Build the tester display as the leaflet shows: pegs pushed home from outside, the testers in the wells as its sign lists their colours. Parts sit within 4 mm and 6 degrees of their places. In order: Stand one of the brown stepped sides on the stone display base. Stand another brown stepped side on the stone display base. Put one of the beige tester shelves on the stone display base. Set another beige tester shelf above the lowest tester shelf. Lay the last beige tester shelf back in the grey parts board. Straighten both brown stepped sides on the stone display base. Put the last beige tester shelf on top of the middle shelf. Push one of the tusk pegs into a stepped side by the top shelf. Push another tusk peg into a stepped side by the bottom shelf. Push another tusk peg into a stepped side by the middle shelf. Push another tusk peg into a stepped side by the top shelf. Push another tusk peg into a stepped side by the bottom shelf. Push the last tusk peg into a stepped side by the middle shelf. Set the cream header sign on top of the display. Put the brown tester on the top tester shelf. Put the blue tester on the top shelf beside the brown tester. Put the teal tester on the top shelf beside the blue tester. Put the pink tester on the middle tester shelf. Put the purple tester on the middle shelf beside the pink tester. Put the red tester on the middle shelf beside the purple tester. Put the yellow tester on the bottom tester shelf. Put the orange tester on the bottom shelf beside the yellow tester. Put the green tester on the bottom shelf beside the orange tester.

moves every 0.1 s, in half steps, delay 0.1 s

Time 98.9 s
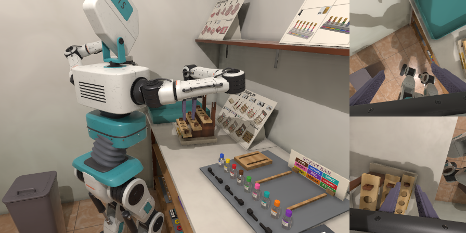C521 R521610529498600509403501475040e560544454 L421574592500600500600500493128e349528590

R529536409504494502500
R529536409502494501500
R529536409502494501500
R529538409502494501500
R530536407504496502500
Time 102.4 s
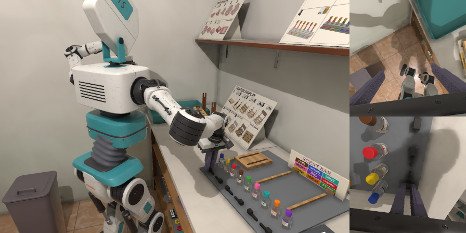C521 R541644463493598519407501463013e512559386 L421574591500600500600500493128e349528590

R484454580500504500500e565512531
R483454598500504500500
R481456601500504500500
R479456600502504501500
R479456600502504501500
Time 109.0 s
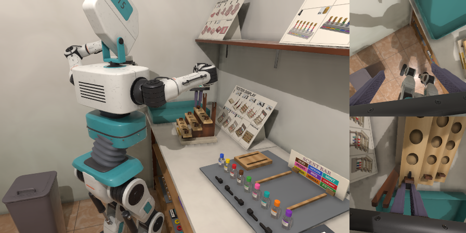C521 R540614596497598521401500485013e543545507 L421574591500600500600500493128e349528590

R500504500
R499504506
R499504511
R498504508
hold
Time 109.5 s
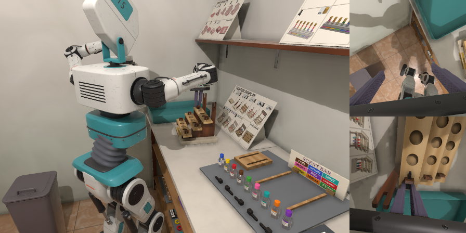C521 R540614597497598520401500485013e542545508 L421574591500600500600500493128e349528590

R500504500
hold
hold
R500504500500500500514
R500504500500500500508
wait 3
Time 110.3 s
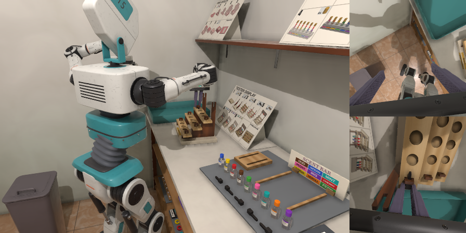C521 R540614597497598521401500485026e542545508 L421574591500600500600500493128e349528590

hold
R498488504
R498468508
R489450496500498500519
R469444469498496499500
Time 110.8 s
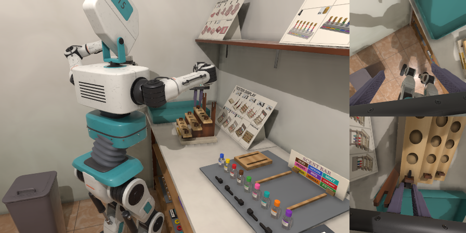C521 R540611598497598521401500486021e541544509 L421574592500600500600500493128e349528590

R456444442496496498500
R452452426496494500500
R462468411495492502500
R481484401493492501500
R500500395493494501500e537490420
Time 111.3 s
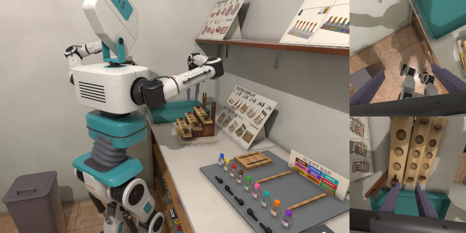C521 R530598582497598518402501480040e548536496 L421574592500600500600500493128e349528590

R514512394496494500500
R522518396496494500500
R524520397493494501500
R522520396493492501500
R523520394493492501500
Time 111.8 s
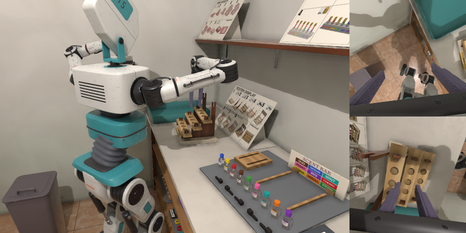C521 R533601554497599514403501475040e558536472 L421574591500600500600500493128e349528590

R525520395494494499500
R525520395494494499500
R522520396494494499500
R524520397494494499500
R524520397494494499500
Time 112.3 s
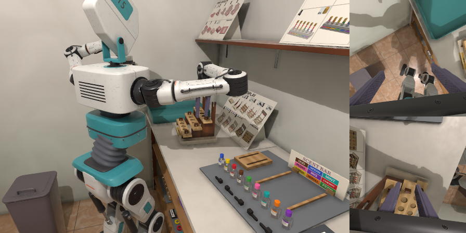C521 R540606525498599510405501469040e559543446 L421574591500600500600500493128e349528590

R522518396496494500500
R524518397496494500500
R524518397494494499500
R522518396494494499500
R524520397495494497500e438540418
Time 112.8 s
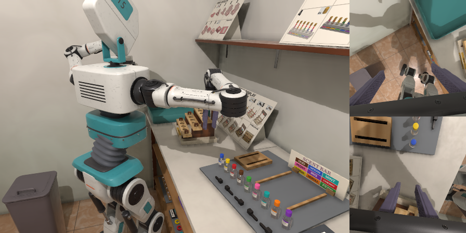C521 R546611497498600507407500463040e550553418 L421574591500600500600500493128e349528590

R524520397495494497500e432542424
R523520399494494499500e431538435
R520522397494494499500e426536444
R519526399495494497500e418520442
R515528410495494497500e427500454
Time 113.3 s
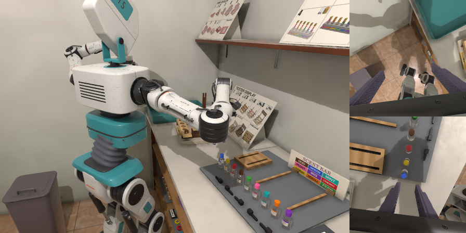C521 R552617469499600503410500457040e530564397 L421574592500600500600500493128e349528590

R511524429495496497500
R506516455496496498500
R503506481
hold
R500500500
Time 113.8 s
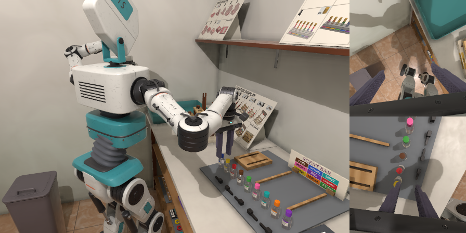C521 R555622452500600500411501454040e516565389 L421574591500600500600500493128e349528590

hold
B500500495
B500500482
B500500467
R501500498 L503500499 B500500462
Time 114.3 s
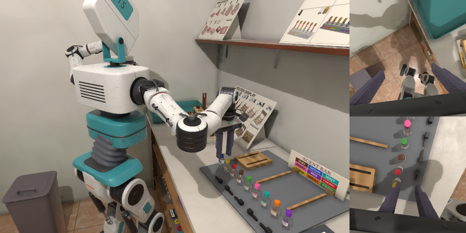C521 R554622450501600500410501456040e514565387 L423574592500600500600500490128e351528592

B500500471
R500500500
L497500501
R499500502
hold
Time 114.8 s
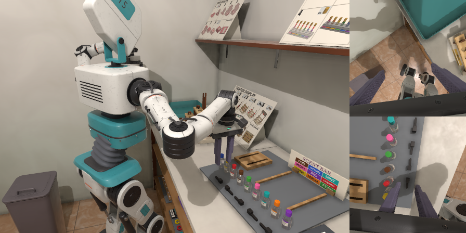C521 R551622439501600500407501463040e506565380 L433574591500600500598500482128e361528598

hold
hold
R500518500500500500488
R500538500
R498556499
